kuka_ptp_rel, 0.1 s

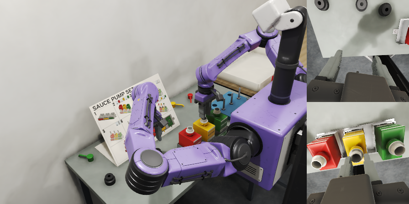R joints 125 29 65 119 -41 -84 105, 384 -52 161, 0 0 -100, -2 -100 0, 27. L joints 153 72 42 127 -33 -111 68, 387 291 219, 0 0 -100, -26 -97 0, 68. Torso joints 716. Base. Camera -245 817 925, 63 -56 -54, -69 -72 -7

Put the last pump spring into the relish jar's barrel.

R: PTP_REL {A1 0.79, A2 4.55, A3 -0.59, A4 1.99, A5 0.13, A6 -1.99, A7 -1.22}
L: PTP_REL {A1 -0.16, A2 -0.14, A3 0.03, A4 -0.05, A5 -0.11, A6 0.19, A7 -0.07}
